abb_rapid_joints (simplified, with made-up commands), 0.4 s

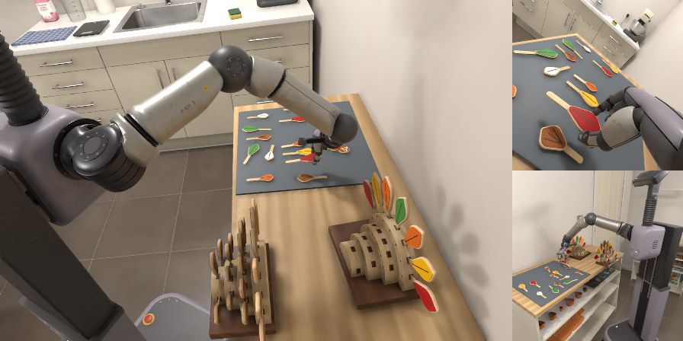R joints 113 22 -38 72 -99 68 71, 508 -383 72, -6 22 -97, 88 47 5, 19, tips 12 16 105, 12 60 105, 5 37 56, -9 36 49. Torso joints 824. Base. Camera -202 -658 712, 62 42 -67, 48 -87 -11
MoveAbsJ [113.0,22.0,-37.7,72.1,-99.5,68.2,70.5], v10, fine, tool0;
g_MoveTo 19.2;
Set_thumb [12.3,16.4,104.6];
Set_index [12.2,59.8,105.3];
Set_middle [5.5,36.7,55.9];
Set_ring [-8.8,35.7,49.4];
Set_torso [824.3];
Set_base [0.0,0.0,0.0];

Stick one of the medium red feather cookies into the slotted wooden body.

MoveAbsJ [135.1,27.0,-47.9,103.1,-86.0,59.8,27.3], v400, fine, tool0;
g_MoveTo 4.3;
Set_thumb [14.5,27.6,102.6];
Set_index [14.2,48.8,103.3];
Set_middle [5.5,37.7,53.9];
Set_ring [-8.8,35.6,47.4];
Set_base [-0.1,-0.1,0.0];
